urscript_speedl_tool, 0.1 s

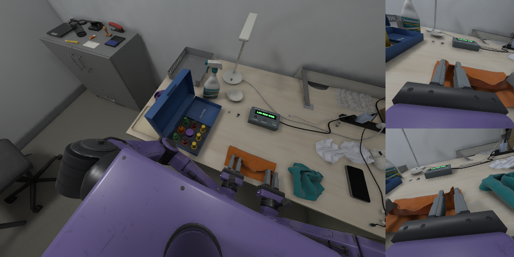R 379 648 97, 39 11 92, 92 1 -39, 24. L 219 647 169, 39 10 92, 92 0 -39, 24. Base. Head 25 62. Camera 697, 0 88 47, 100 0 0

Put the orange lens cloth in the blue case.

speedl(in_tool([0.002, -0.002, -0.006, 0.00, 0.00, 0.00]), a=5) # right
rq_move(191) # right
speedl(in_tool([0.003, 0.000, -0.007, 0.00, 0.00, 0.00]), a=5) # left
rq_move(191) # left
set_base([0.000, 0.000, 0.00])
set_head([0.00, 0.00])
